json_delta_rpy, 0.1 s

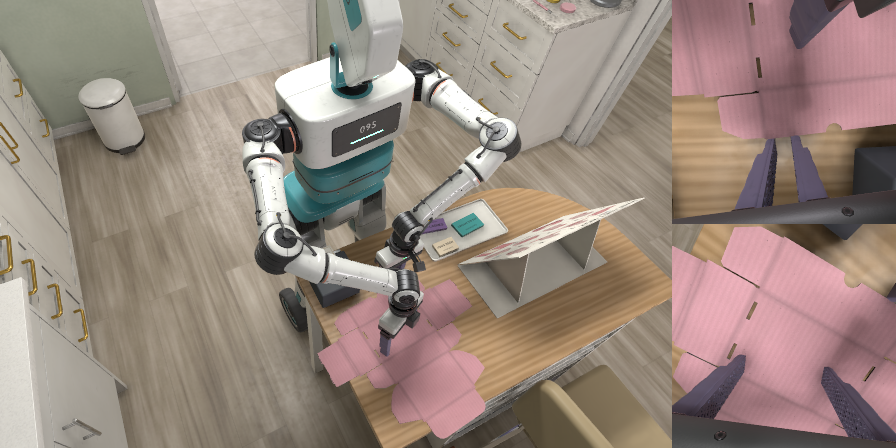R 515 -118 15, 6 2 -100, -33 94 0, 102. L 366 -33 14, -1 -6 -100, 3 -100 6, 20. Base. Camera 834 -520 1183, -50 31 -81, 52 85 1

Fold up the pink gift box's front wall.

{"right": {"grip": 0.81}, "left": {"position": {"x": 0.7, "y": 1.5, "z": 1.3}, "rotation": {"roll": -2.9, "pitch": 0.2, "yaw": -1.1}}}
